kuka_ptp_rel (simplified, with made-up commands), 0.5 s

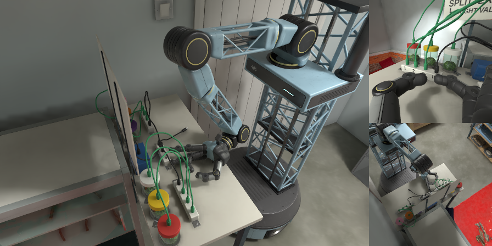R joints -2 78 11 135 -15 -115 72, 599 175 904, 94 33 -8, 33 -95 0, 14, tips 0 -20 158, 30 123 158, 0 18 160, -30 112 167. Torso joints 625. Camera 910 665 1678, -36 -65 -67, -88 47 1

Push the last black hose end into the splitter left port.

PTP_REL {A1 8.99, A2 3.99, A3 7.03, A4 2.05, A5 -7.93, A6 -0.29, A7 -12.56}
SET_index({index_x 0.0, index_y 1.1, index_z -1.4})
SET_ring({ring_x 0.0, ring_y 2.0, ring_z -3.0})
SET_torso({t1 1.5})
